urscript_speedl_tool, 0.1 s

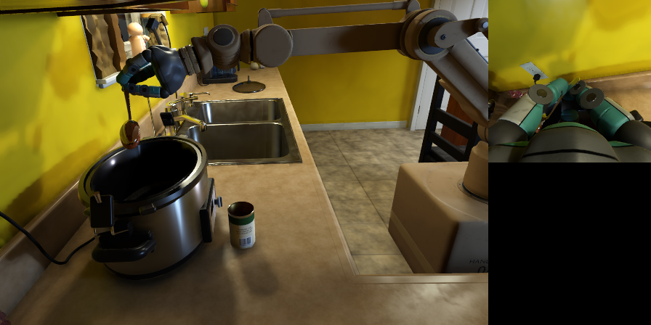R -249 121 666, -93 25 -25, 7 82 57, 0, tips 0 -13 120, 8 5 119, -8 5 119. Camera 446, -2 43 90, 100 5 0

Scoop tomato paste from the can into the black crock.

speedl(in_tool([0.058, -0.032, -0.036, 0.13, 0.09, 0.67]), a=5)
rq_move(255)
set_thumb([0.000, 0.000, 0.000])
set_index([0.000, 0.000, 0.000])
set_middle([0.000, 0.000, 0.000])
